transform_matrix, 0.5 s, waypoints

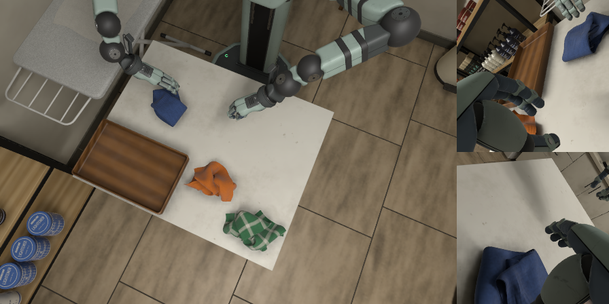R 499 -171 90, 0 0 -100, -14 99 0, 81, tips 13 -31 89, 17 110 90, 3 110 91, -11 111 88. L 503 137 143, 10 -13 -99, -63 76 -16, 32, tips 12 -17 105, 20 -61 106, 6 -62 106, -9 -34 55. Base. Camera 864 267 1065, -24 -12 -96, -41 91 -1
right matrix: -0.991 -0.137 -0.004 0.499 -0.137 0.991 -0.001 -0.171 0.004 0.000 -1.000 0.090; gripper: 0.081; thumb: 0.013 -0.031 0.089; index: 0.017 0.110 0.090; middle: 0.003 0.110 0.091; ring: -0.011 0.111 0.088
left matrix: -0.772 -0.627 0.098 0.503 -0.635 0.761 -0.132 0.137 0.008 -0.165 -0.986 0.143; gripper: 0.032; thumb: 0.012 -0.017 0.105; index: 0.020 -0.061 0.106; middle: 0.006 -0.062 0.106; ring: -0.009 -0.034 0.055
base: 0.000 0.000 0.000

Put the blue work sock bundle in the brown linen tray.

right matrix: -0.757 -0.653 -0.006 0.524 -0.653 0.757 0.001 -0.141 0.004 0.004 -1.000 0.062; thumb: 0.013 -0.031 0.090; ring: -0.010 0.111 0.088
left matrix: -0.772 -0.627 0.099 0.503 -0.635 0.761 -0.133 0.137 0.008 -0.166 -0.986 0.143; thumb: 0.012 -0.017 0.104; middle: 0.005 -0.061 0.105
